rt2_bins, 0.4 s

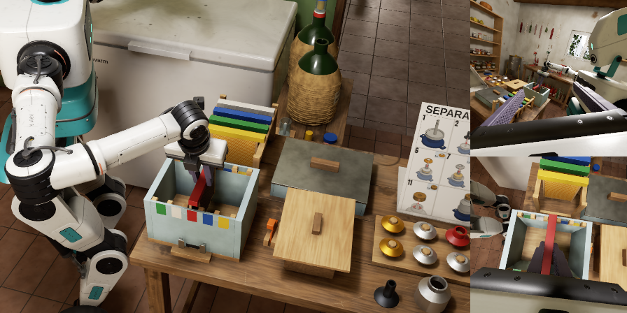R 391 -374 951, 14 32 -93, 91 -41 0, 21. L 360 232 1215, -4 -100 -7, -92 1 40, 128. Base. Camera 278 -1282 1822, 15 74 -66, 98 -17 3

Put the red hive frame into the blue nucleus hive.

0 128 128 112 128 128 128 193 128 128 128 128 128 128 0 128 128 128
